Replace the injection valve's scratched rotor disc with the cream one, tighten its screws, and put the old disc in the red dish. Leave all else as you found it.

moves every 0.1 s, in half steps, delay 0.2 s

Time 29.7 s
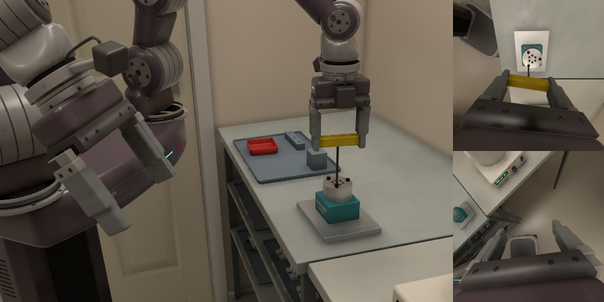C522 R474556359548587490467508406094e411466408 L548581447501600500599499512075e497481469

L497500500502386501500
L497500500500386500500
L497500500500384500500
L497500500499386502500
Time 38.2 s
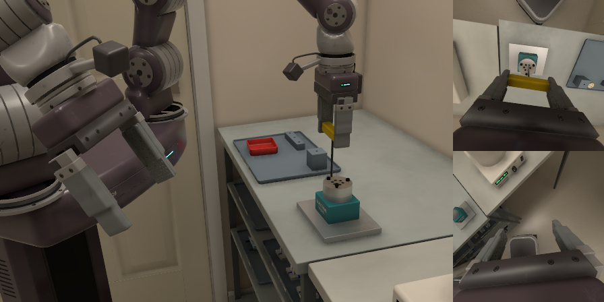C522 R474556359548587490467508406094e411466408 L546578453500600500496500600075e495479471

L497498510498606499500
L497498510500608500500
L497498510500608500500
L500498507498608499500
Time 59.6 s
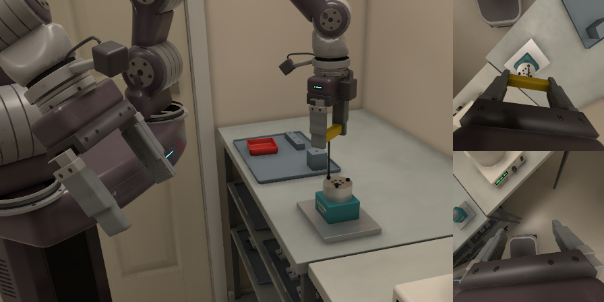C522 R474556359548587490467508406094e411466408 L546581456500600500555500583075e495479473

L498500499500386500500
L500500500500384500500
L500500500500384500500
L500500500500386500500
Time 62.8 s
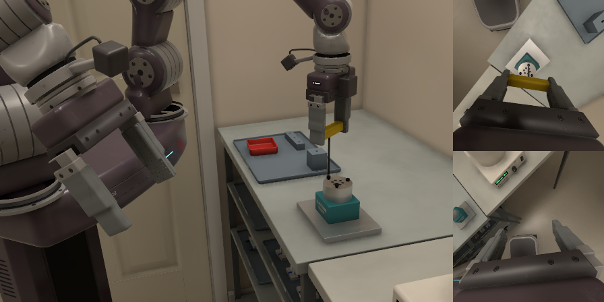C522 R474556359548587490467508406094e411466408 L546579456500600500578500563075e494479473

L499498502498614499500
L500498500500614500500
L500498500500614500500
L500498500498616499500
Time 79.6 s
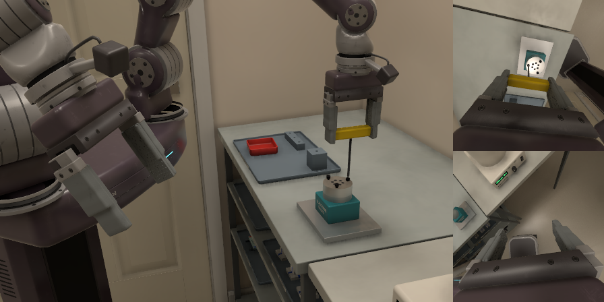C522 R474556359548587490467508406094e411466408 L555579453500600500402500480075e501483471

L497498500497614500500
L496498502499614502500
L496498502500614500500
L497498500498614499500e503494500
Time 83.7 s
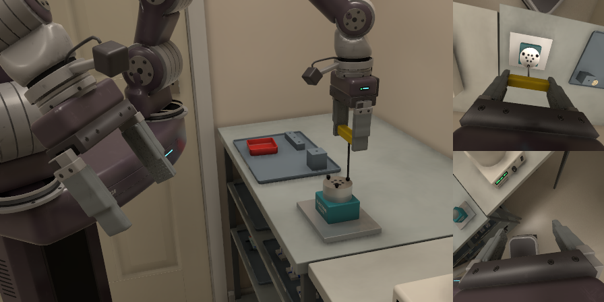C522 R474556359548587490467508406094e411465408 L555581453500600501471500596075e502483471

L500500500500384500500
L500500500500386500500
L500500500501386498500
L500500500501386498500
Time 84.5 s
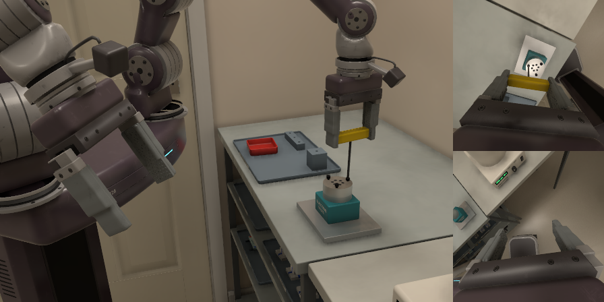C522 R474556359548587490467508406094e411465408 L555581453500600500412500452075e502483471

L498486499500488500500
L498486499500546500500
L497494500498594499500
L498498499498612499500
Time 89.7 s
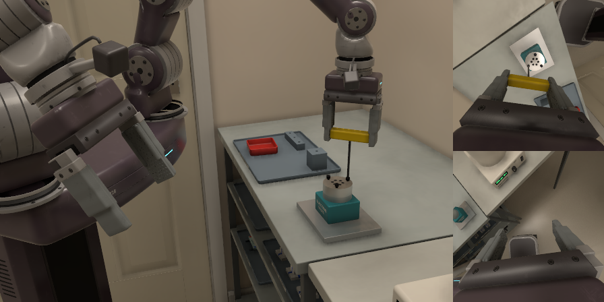C522 R474556359548587490467508406094e411465408 L555580453500600500407500538075e502483471

L500500500501386498500
L499500502500386500500
L499500502500394500500
L500494500500434500500
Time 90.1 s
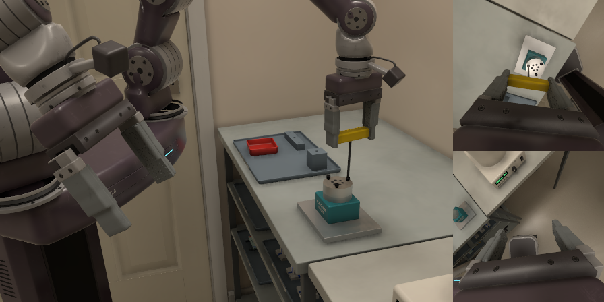C522 R474556359548587490467508406094e411465408 L555580453500600500412500452075e502483471

L498486499500486500500
L498486499500546500500
L497494500498594499500
L497498500498612499500
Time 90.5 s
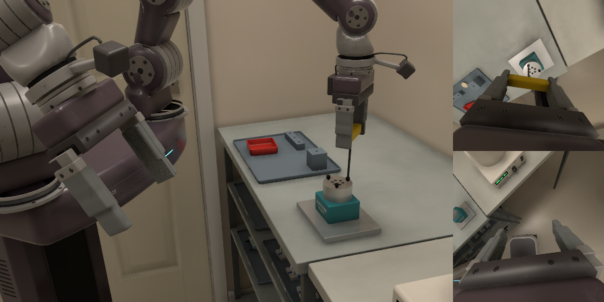C522 R474556359548587490467508406094e411465408 L555579453500600500445500416075e501483471

L497498500498614499500
L498498499499614502500
L497498500499614502500
L497498500498614499500
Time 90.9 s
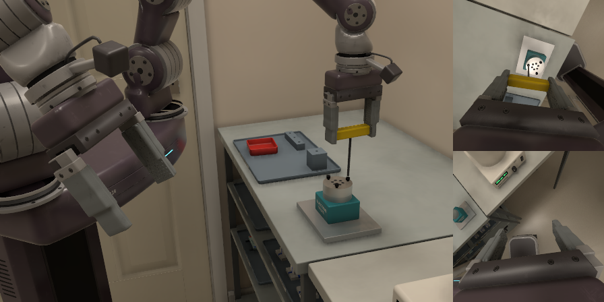C522 R474556359548587490467508406094e411465408 L555579453500600500402500481075e501482471

L497498500498614499500
L497498500500616500500
L499498502499616502500
L498498503499614502500
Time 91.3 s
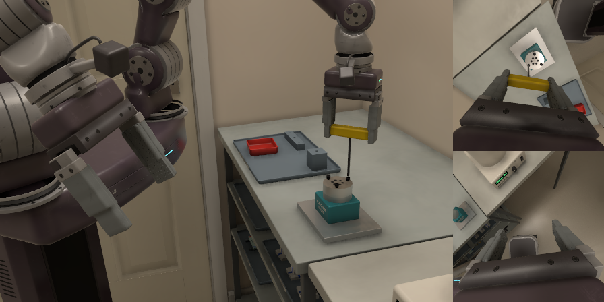C522 R474556359548587490467508406094e411465408 L555579453500600500416500554075e501482471

L498498503498614499500
L497498500498614499500
L499498502500614500500
L499498502500616500500
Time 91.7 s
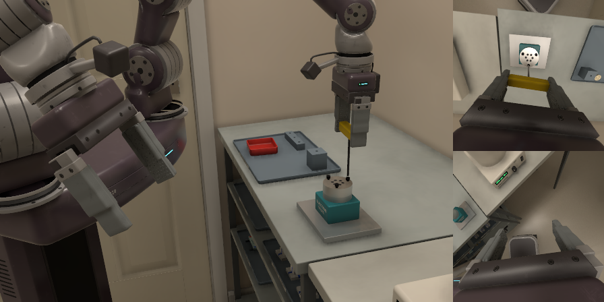C522 R474556359548587490467508406094e411465408 L555579453500600500501500600075e501482471

L499498502500616500500
L499498502498614499500
L499498502497614500500
L499498502500616500500
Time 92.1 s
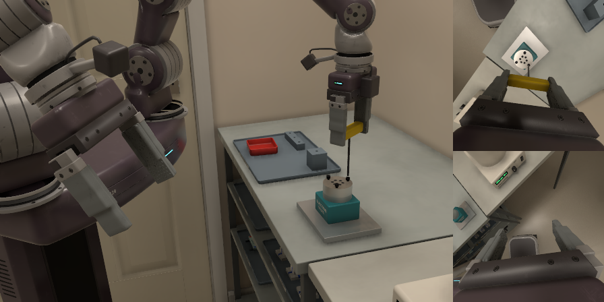C522 R474556359548587490467508406094e411465408 L555579453500600500578500562075e501482471

L502498501500616500500
L500498500498614499500
L499498502498614499500
L499498502498614499500
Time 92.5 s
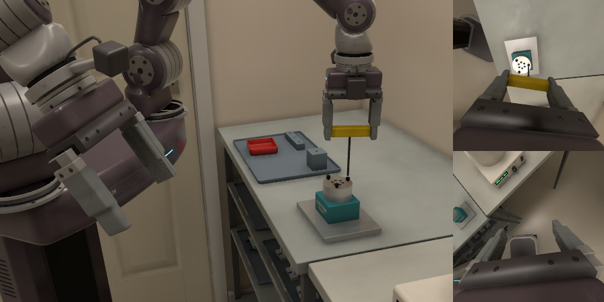C522 R474556359548587490467508406094e411465408 L555579454500600500598500479075e501482471

L500500500499606502500
L500502500500566500500
L498506499498522499500
L497508500
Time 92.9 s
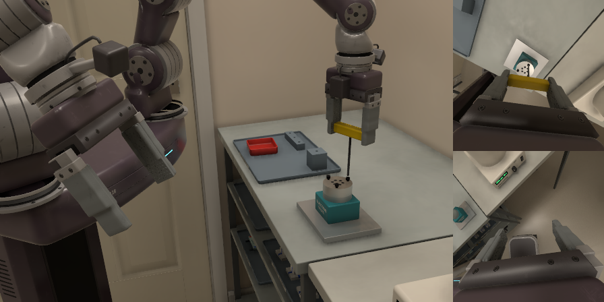C522 R474556359548587490467508406094e411465408 L555579454500600500556500417075e501483471

L499506502500500500500
hold
hold
L497500500500452500500
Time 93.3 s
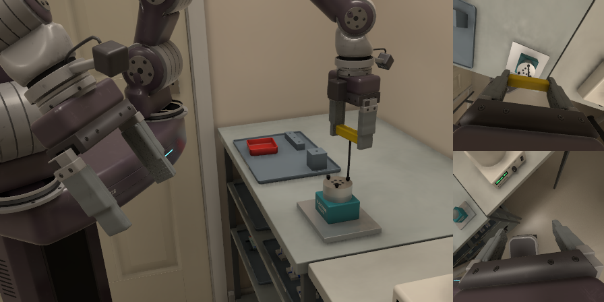C522 R474556359548587490467508406094e411465408 L555580454500600500539500408075e502483471

L497500500501404498500
L497500500500388500500
L497500500500388500500
L497500500502388501500
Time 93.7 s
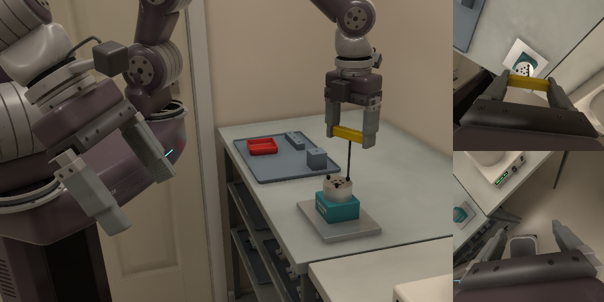C522 R474556359548587490467508406094e411465408 L555580454500600500561500421075e502483471

L497500500502388501500
L497500500500386500500
L497500500500386500500
L498500499500388500500
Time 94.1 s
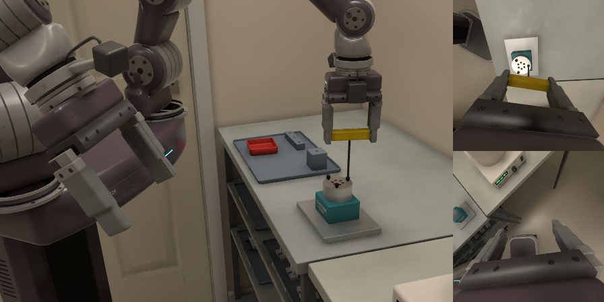C522 R474556359548587490467508406094e411465408 L555580454500600500600500506075e501483471

L498500499499388502500
L498500499499388502500
L498500499500388500500
L498500499500386500500
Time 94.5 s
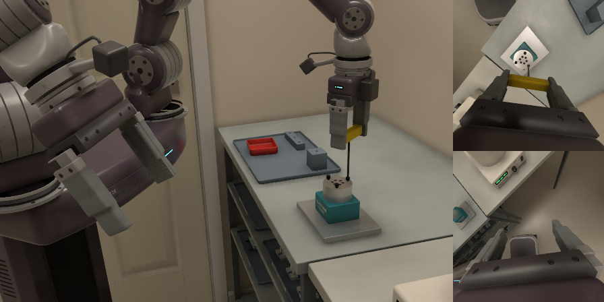C522 R474556359548587490467508406094e411465408 L555580454501600500568499574075e501483471

L498500499500388500500
L498500499500388500500
L498500499500388500500
L500500500500388500500
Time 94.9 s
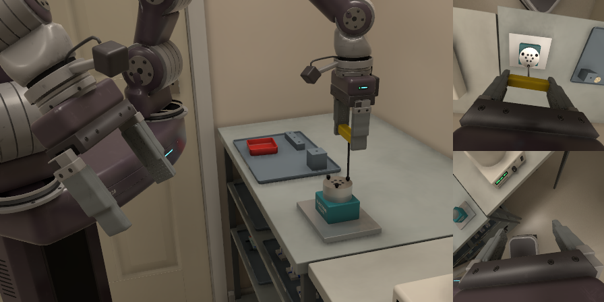C522 R474556359548587490467508406094e411465408 L555580453500600500476500597075e501483471

L500500500500386500500
L500500500500386500500
L500500500500388500500
L500502500500388500500
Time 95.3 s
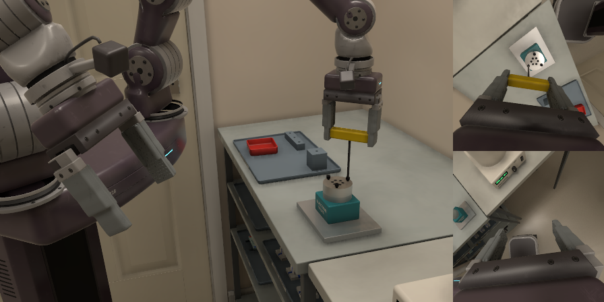C522 R474556359548587490467508406094e411465408 L555580453500600500410500544075e502483471

L500502500500396500500
L500502500500436500500
L500502500500478500500
hold
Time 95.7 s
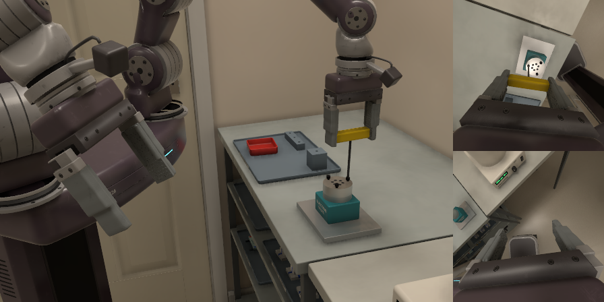C522 R474556359548587490467508406094e411465408 L555580453500600500407500462075e502483471

hold
L498478503
L499460512500506500500
L497472542500526500500
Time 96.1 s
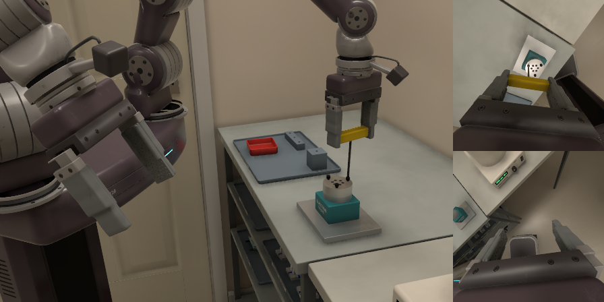C522 R474556359548587490467508406094e411465408 L555580453500600500412500453075e502483471

L496498574498548499500
L496512591498560499500
L495518600500562500500
L495518600501562498500
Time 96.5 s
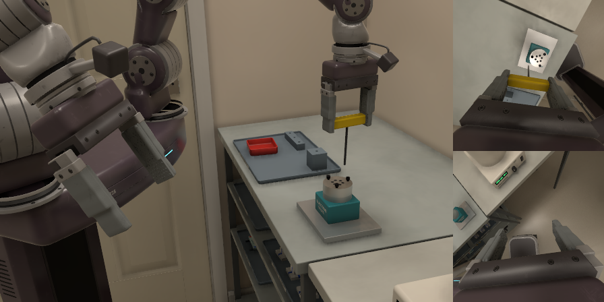C522 R474556359548587490467508406094e411465408 L555576462500600499404500471075e499480476

L494516597501562498500
L496516598503564500500
L495518600503564500500
L495518600500562500500
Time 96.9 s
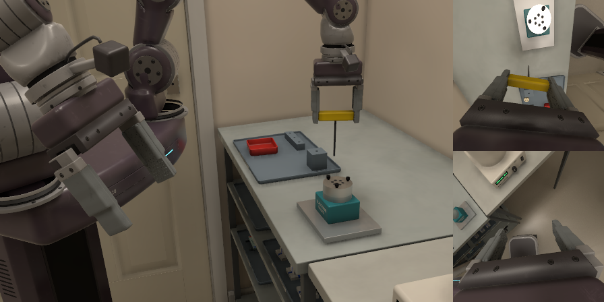C522 R474556359548587490467508406094e411465408 L554580484500600499402501518075e499480485

L497516596500560500500
L497516586503554500500
L496512571503546500500
L497508549501532498500
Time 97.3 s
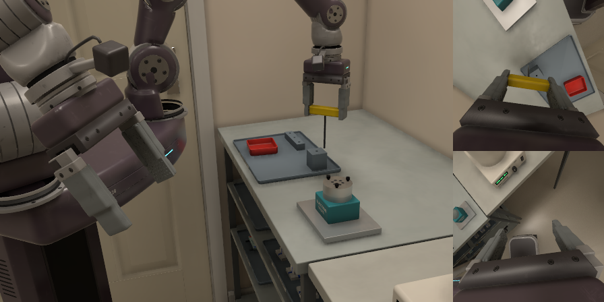C522 R474556359548587490467508406094e411465408 L553584506500600499421501562075e501483495

L499502529501520498500
L499500512
hold
L498498499
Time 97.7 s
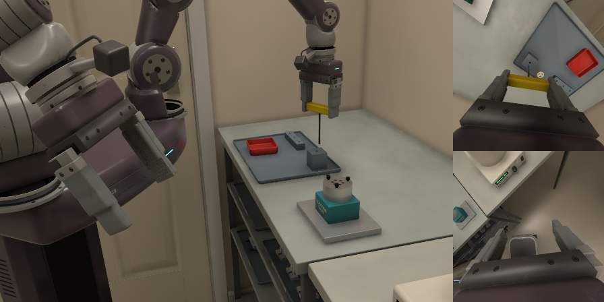C522 R474556359548587490467508406094e411465408 L553586518500600499440501580075e502485501

hold
L498500499
L494508495
L490516493500502500500
L492516494
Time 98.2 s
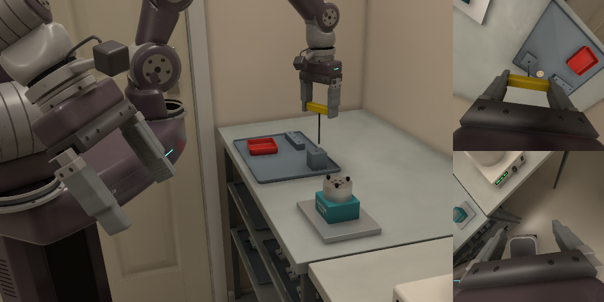C522 R474556359548587490467508406094e411465408 L553587518500600500441500580075e503485501

L495512496
L498512499
L498514499
hold
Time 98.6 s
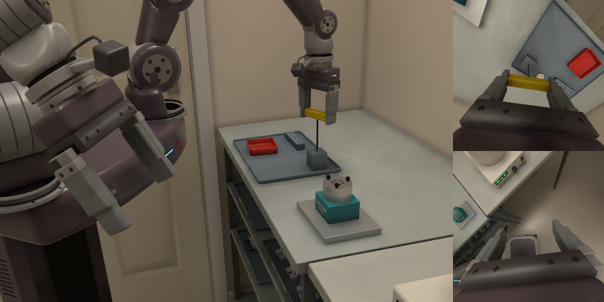C522 R474556359548587490467508406094e411465408 L551591517500600500441500581075e503486501

hold
L497498500
hold
hold
hold
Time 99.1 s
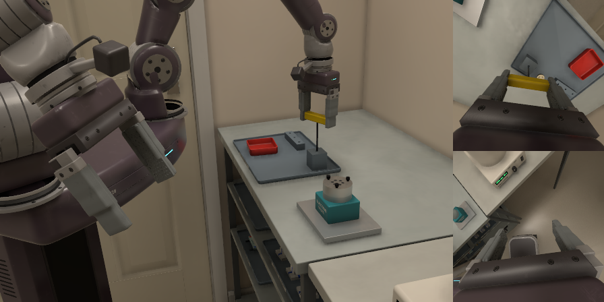C522 R474556359548587490467508406094e411465408 L551592517500600500441500581075e504487501

L500528500
L498556499
L498548499
L500524500501500498519
L498506499
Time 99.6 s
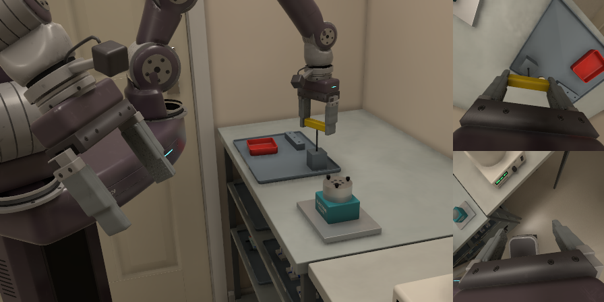C522 R474556359548587490467508406094e411465408 L551599517500600500441500581075e507491502

hold
hold
hold
hold
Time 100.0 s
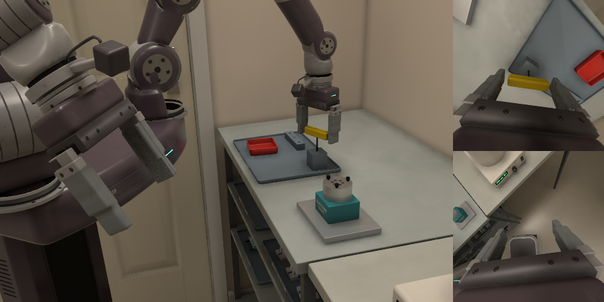C522 R474556359548587490467508406094e411465408 L552602517500600500441500581094e509492503

L498462499
L498430496497498500482
L498434476487486501500
L497456453475474504500
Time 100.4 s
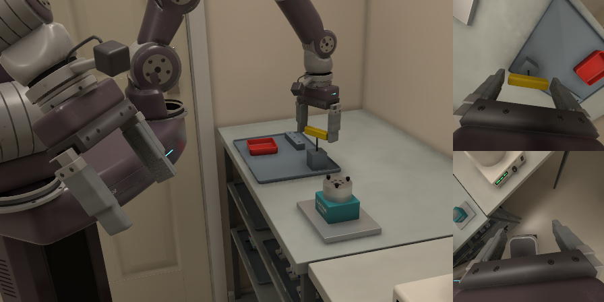C522 R474556359548587490467507406094e411465408 L552599517500600500441500581094e507490502

L497480429463460508500
L498496410454448509500
L497502404453442508500
L496500406453440508500
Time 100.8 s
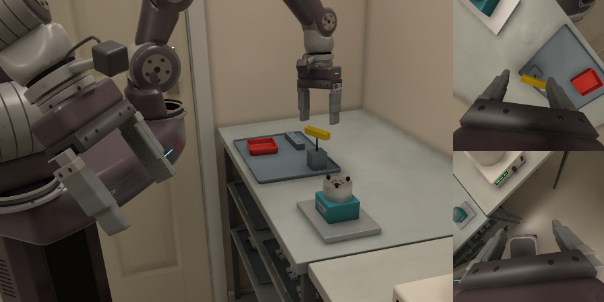C522 R474556359548587490467508406094e411465408 L551589507499598483427511567076e504486501

L496500406454440509500
L497500409459438510500
L497500412461438509500
Re500502500 L496500413463436510500e494500481
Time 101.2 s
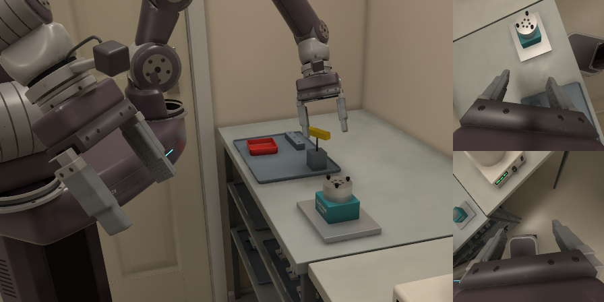C522 R474556359548587490467508406094e411465408 L551590487508587452405522523076e504487501

L495500415467436511500
L494502419472436512500
L494504429476440510500
L495504442483448507500
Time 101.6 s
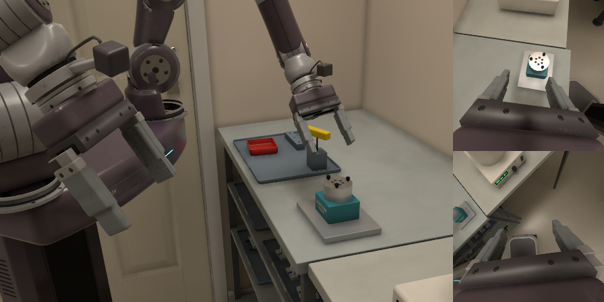C522 R474556359548587490467508406094e411465408 L550591467529574439405513471076e502487496

L494502461489464505500
L495500477495478504500
hold
hold
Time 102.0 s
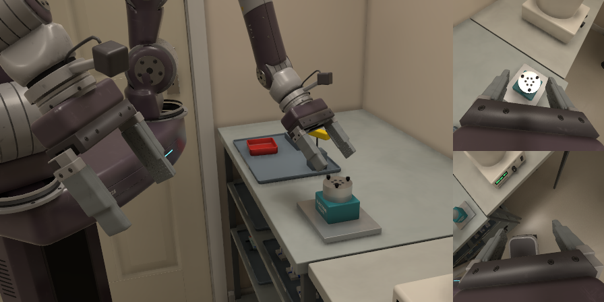C522 R474556359548587490467508406094e411465408 L549592455546568443421502439076e497488487

hold
hold
L505522494
L509542487
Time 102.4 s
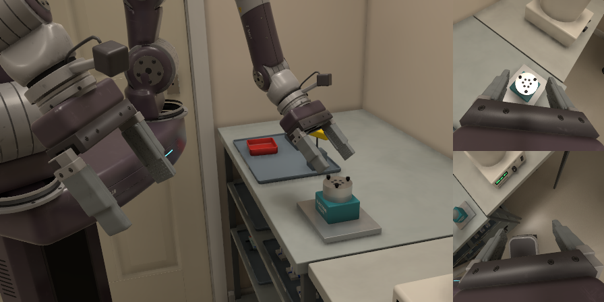C522 R474556359548587490467508406094e411465408 L549592453549568445425500433076e497488485

L508546489
L502540494
L498528499
L499514502
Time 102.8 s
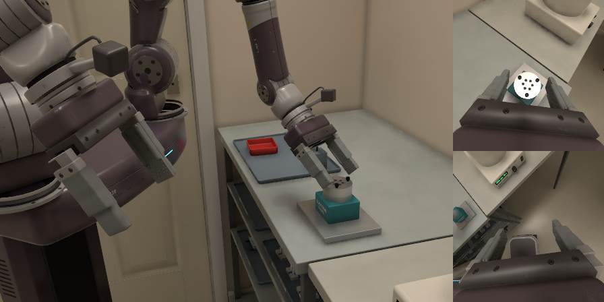C522 R474556359548587490467508406094e411465408 L551600451549568445425500434076e502494484

hold
hold
L498498499500498500472
hold
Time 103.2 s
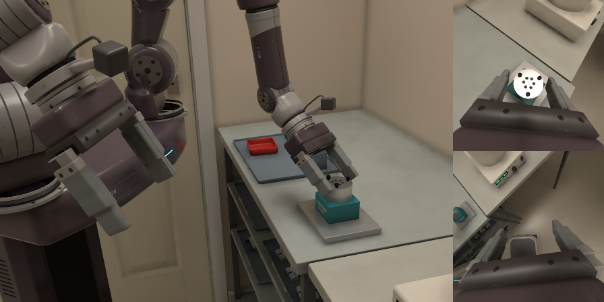C522 R474556359548587490467508406094e411465408 L551603451549568445425500434076e504498484

hold
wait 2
L500494500
L500492500
L500488500
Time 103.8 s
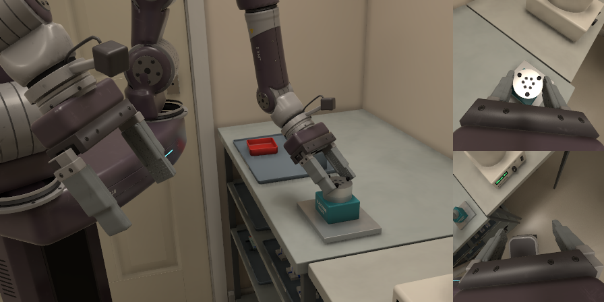C522 R474556359548587490467508406094e411465408 L551603451549568445426500433058e504498484

L499488502
L497492500
hold
hold
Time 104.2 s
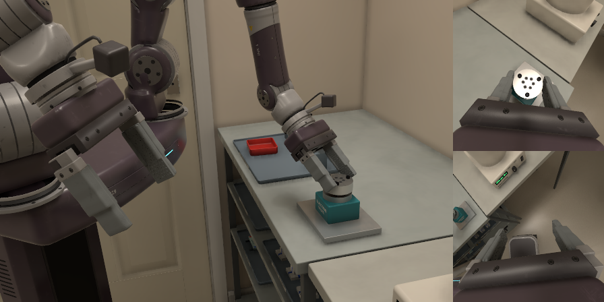C522 R474556359548587490467508406094e411465408 L551602451549568445426500433058e503496484

L502476501
L511460505
L537486517498494499500
L564526531498488499500
